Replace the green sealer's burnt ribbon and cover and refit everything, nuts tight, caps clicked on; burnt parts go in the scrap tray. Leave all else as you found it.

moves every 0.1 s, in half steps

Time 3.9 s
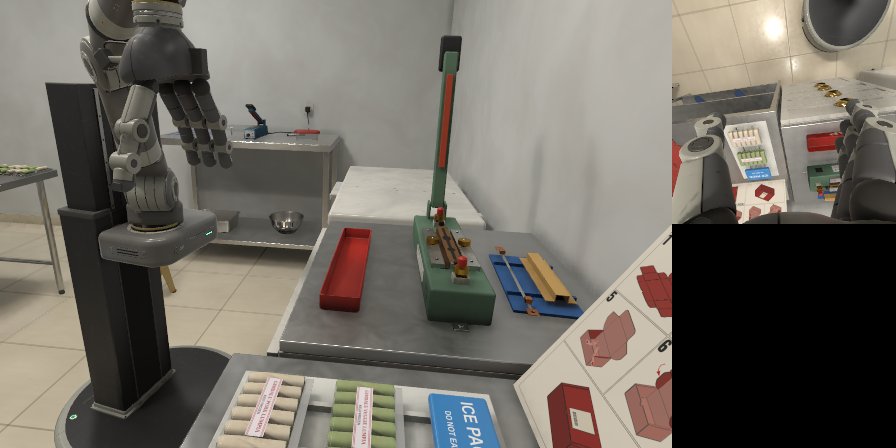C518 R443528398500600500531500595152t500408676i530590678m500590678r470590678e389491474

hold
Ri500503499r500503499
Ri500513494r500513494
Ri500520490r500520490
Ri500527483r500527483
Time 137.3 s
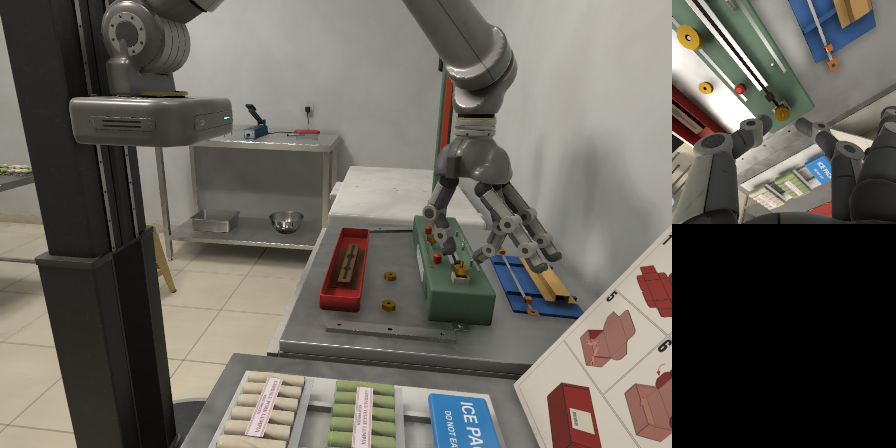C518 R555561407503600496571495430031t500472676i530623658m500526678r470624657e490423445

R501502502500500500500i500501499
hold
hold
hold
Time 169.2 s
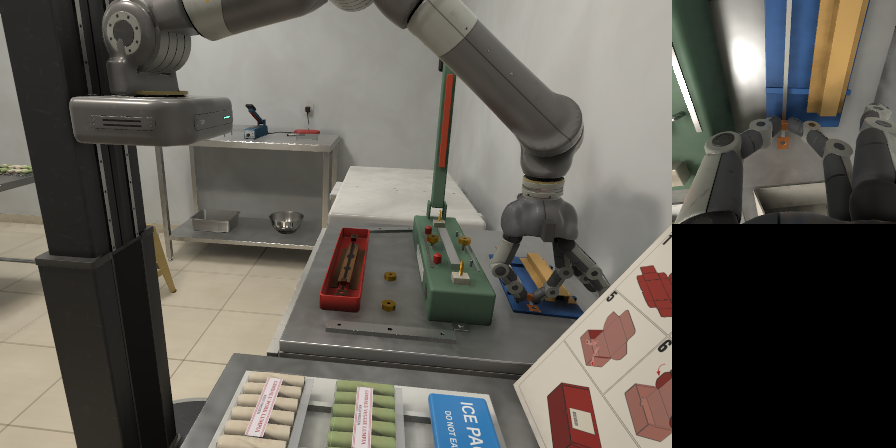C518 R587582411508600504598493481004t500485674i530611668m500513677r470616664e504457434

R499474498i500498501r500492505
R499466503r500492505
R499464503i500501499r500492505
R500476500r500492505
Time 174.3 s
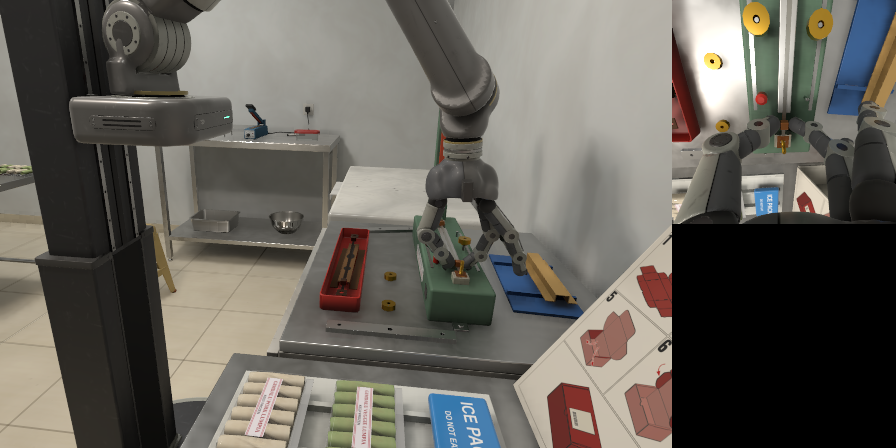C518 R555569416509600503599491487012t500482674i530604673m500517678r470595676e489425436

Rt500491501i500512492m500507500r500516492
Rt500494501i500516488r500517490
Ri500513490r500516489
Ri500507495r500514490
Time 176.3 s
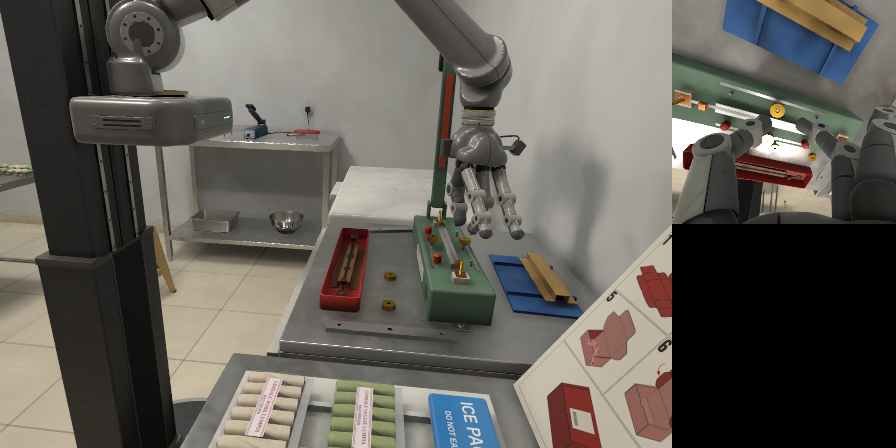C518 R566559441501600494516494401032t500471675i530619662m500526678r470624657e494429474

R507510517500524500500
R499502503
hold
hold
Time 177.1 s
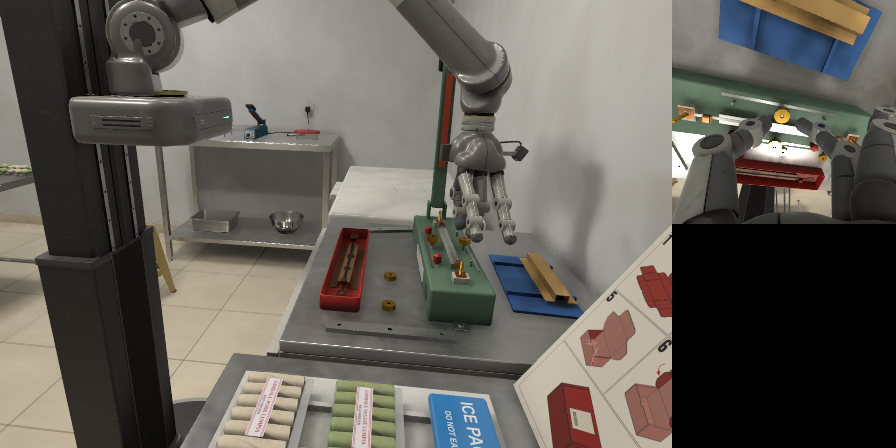C518 R567562443500600494505494400032t500471675i530619662m500526678r470624657e495432476

R500534500
R500524500t500503500m500496500
R500512500t500504500m500495500
R500504500
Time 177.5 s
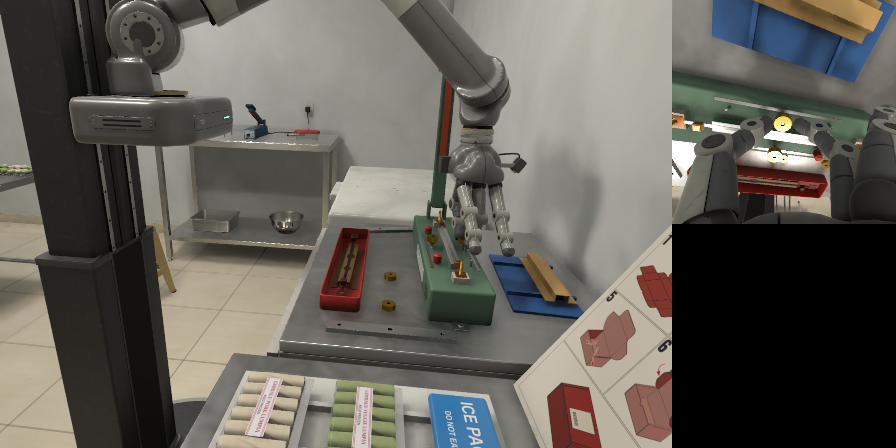C518 R567568443500600494505494400026t500474675i530619662m500523678r470624657e497435476

R500502500t500504500m500495500
Rt500504500m500495500
Rt500501500m500495500
Rt500501500m500497499
R500500500500498500500t500505498i500503497m500491496r500496504
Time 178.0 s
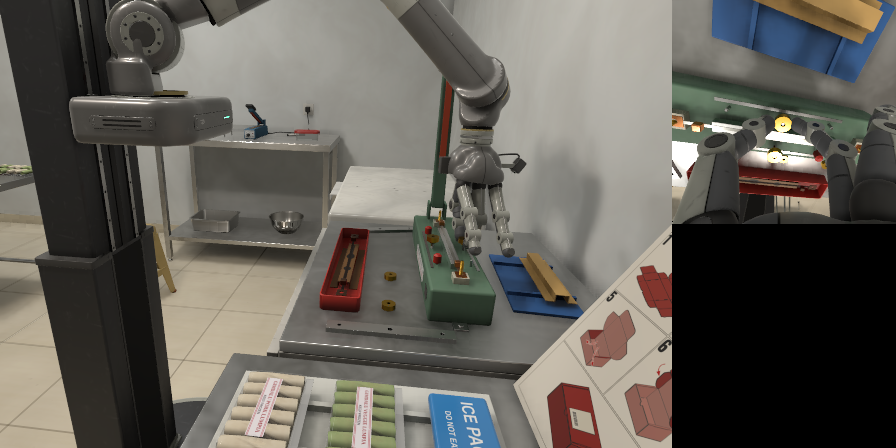C518 R567568443500600494505494400020t500476676i530619662m500519678r470624657e497435476

R500500500500484500500t500510497i500499501m500485494r500493506
R500498500500472500500t500511496i500496503m500484493r500493506
R500496500500480500500t500511497i500494504m500484494r500492506
R500494500i500494504m500484494r500492506
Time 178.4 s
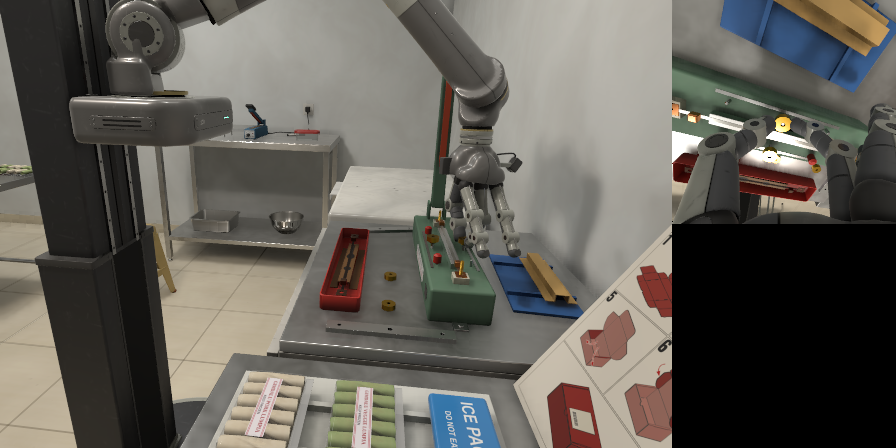C518 R567568443501600494518494402018t500477675i530615665m500518677r470618663e497434474

R500492500i500492505r500492506
R500488500t500511496i500492505r500492505
R499482498i500492505r500492505
R497482499i500493504r500493504
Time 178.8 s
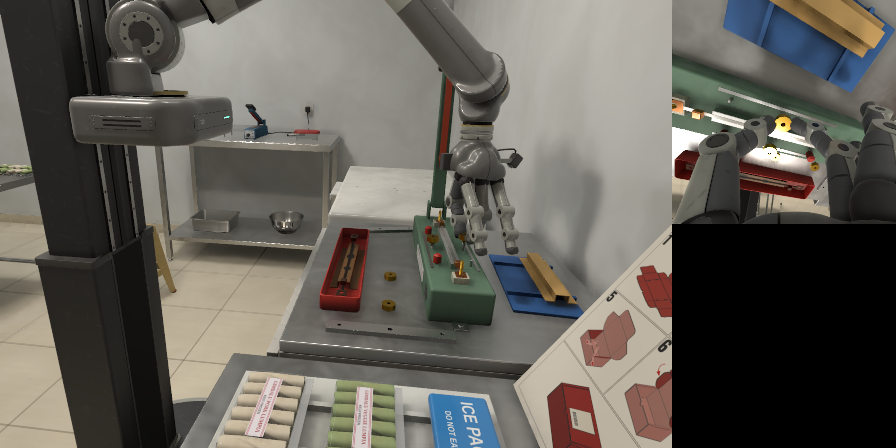C518 R567566443501600494519494402018t500477675i530605672m500518678r470606671e496432474

R500476500i500495503m500483493r500493504
R499470498500496500500
R494460485500472500500
R487456468501444502500i500499500r500497501
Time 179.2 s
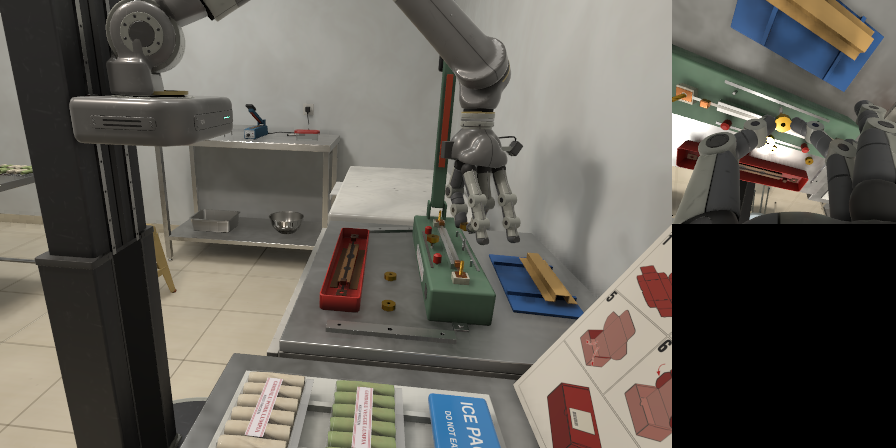C518 R567560442501600494523494403017t500477675i530600675m500518678r470600674e493428473

R483470452501422502500
R480490442500408500500i500499500r500498501
R480500442502404499500i500497501r500497501
R480500442501402502500
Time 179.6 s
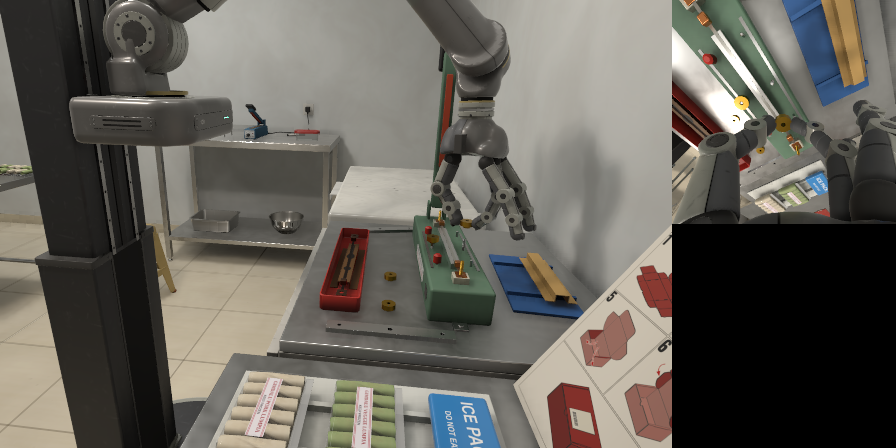C518 R563555430505600497581494442017t500477675i530598675m500518678r470597675e489421457

R480498442501402502500i500497501
R480500442500402500500
R480500442500404500500
R481500444501406502500
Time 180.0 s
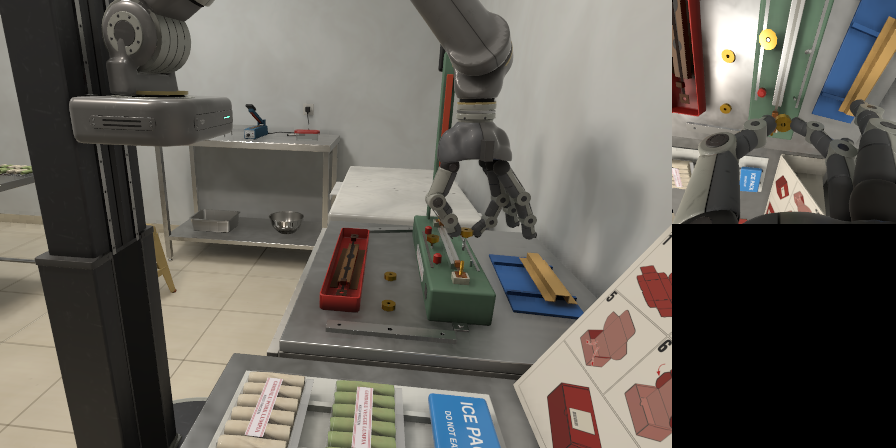C518 R559555419505600500600495505017t500477675i530595676m500518678r470595676e485419439

R483508448500412500500
R483522452500420500500
R489526467500442500500
R497522486
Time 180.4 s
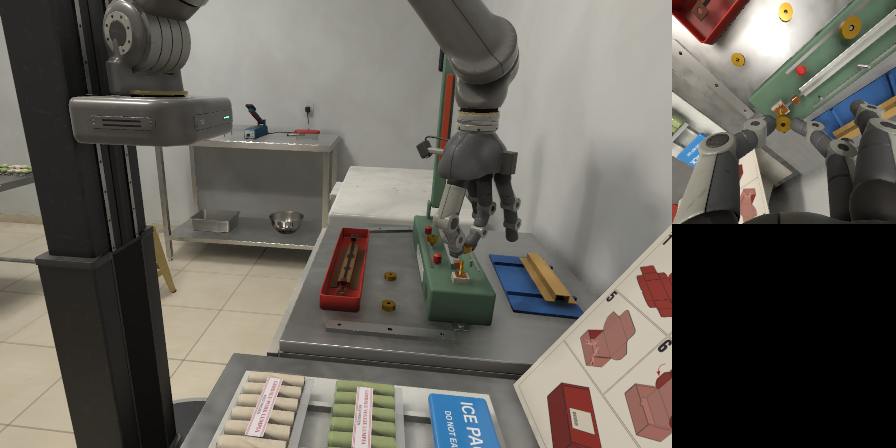C518 R555559407504600503575495566017t500477675i530595676m500518678r470595676e483422426

R499514498500496500500
R499508503
hold
R500502500
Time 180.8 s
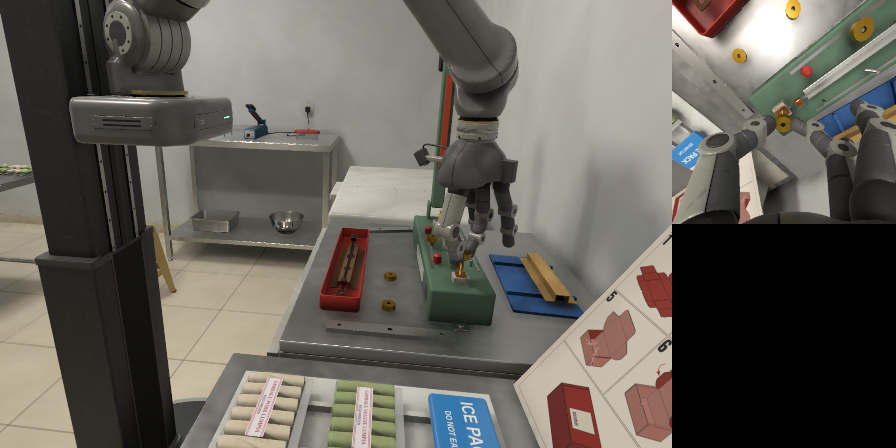C518 R555561407504600503573495568017t500477675i530595676m500518678r470595676e484424425

R500502500500500500500
hold
hold
hold
R501502502
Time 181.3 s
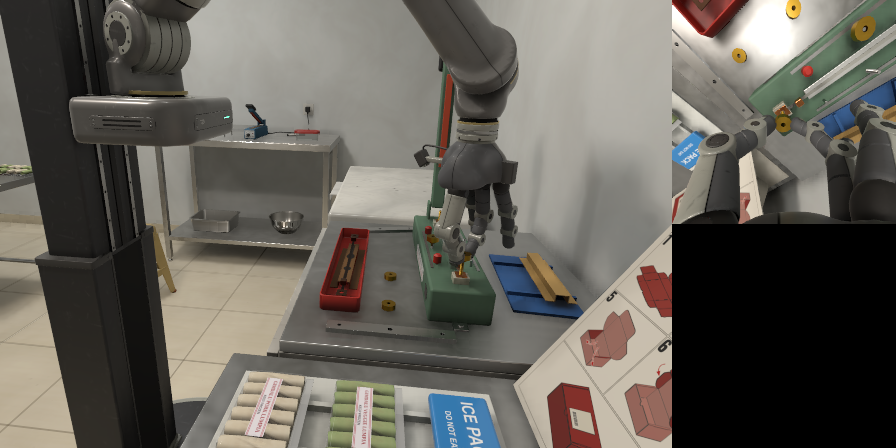C518 R555561407504600503573495568017t500477675i530595676m500518678r470595676e484424425

R501506502
R500508500
R500506500
R500506500
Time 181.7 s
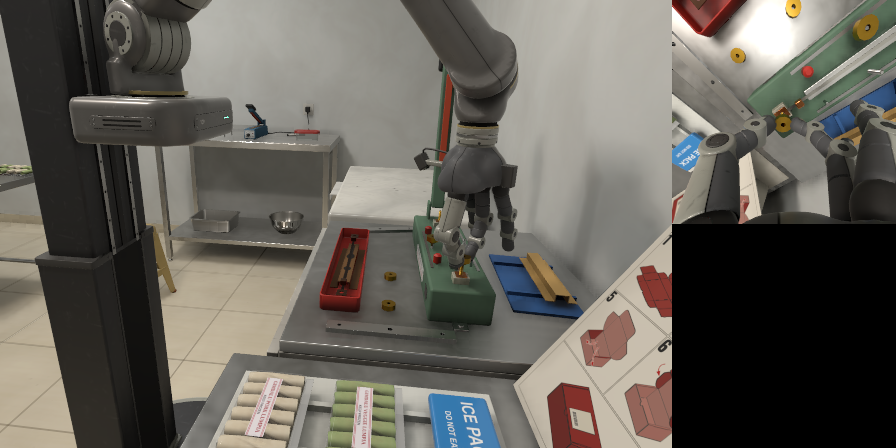C518 R555563407504600503573495568017t500477675i530595676m500518678r470595676e485425425

R500506500
R500504500
hold
hold
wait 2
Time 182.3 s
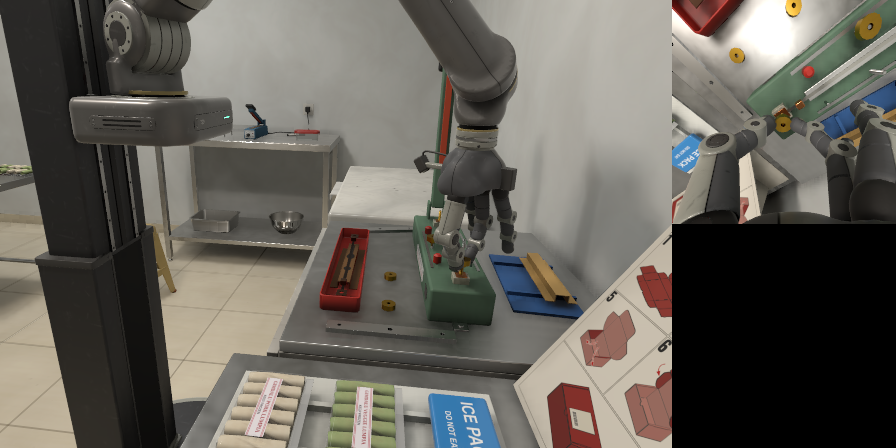C518 R555564407504600503573495568017t500477675i530595676m500518678r470595676e485425424

R500506500
R500514500
R500518500
R500516500500508500500
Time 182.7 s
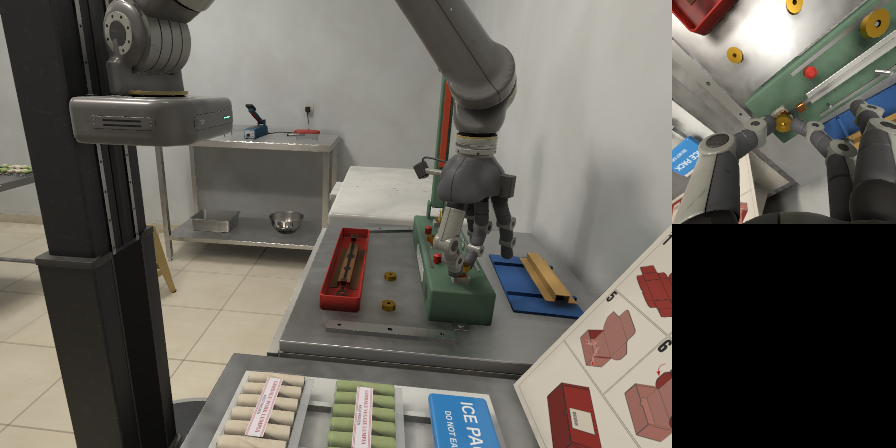C518 R555566407504600503573495568017t500477675i530595676m500518678r470595676e486427424

R498508501500548500500
R498502501500590500500t500508497m500488496
R500504500500610500500t500503499m500496499e520496558
R500502500500606500500t500499500m500501500
